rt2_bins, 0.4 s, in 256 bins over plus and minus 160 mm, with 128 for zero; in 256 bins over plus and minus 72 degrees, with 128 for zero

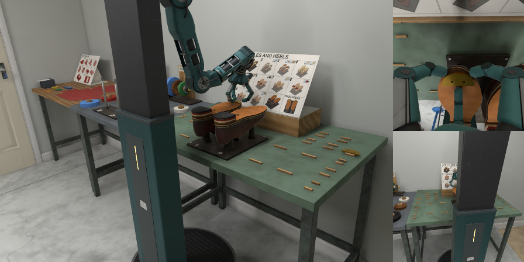R 418 -6 148, -7 3 -100, -52 -86 1, 48, tips 0 -33 136, 28 16 136, -28 16 137. Base. Camera -704 -931 553, 63 69 -35, 72 -69 -6

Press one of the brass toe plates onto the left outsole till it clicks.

0 124 129 135 126 121 128 172 128 128 128 128 128 128 128 128 128 128 128 128
